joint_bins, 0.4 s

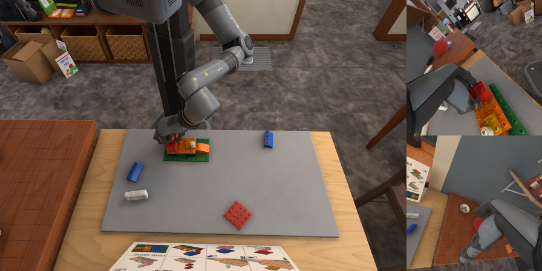R joints 97 40 -50 89 -112 102 -117, 523 41 477, 0 0 -100, 100 0 0, 96, tips 17 -13 122, 29 106 123, 6 107 125, -18 107 121. L joints -13 36 11 120 73 -86 -57, 410 322 78, 3 -3 -100, -40 92 -4, 25, tips 16 -27 123, 26 -69 124, 6 -69 123, -14 -43 57. Torso joints 753. Base. Camera 768 633 743, -51 -27 -81, -45 89 -2

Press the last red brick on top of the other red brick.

128 128 128 128 128 128 128 255 128 128 128 128 128 128 128 128 128 128 128 128 128 128 128 128 128 128 128 27 128 128 128 128 128 128 128 128 128 128 128 128 128 128 128 128
